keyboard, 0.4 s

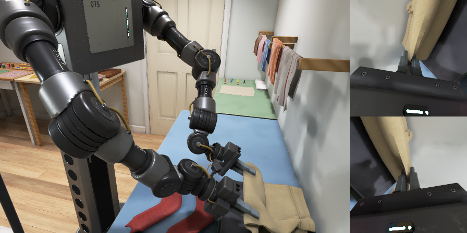R 211 498 435, 87 44 -23, 43 -90 -12, 8. L 259 498 610, 87 44 -23, -42 90 12, 7. Base. Camera 1410, 0 42 91, 100 0 0

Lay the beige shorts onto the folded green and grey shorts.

R> a23 f27 w7 i1 j3 x3 L> a24 f27 w6 i1 j2 x2
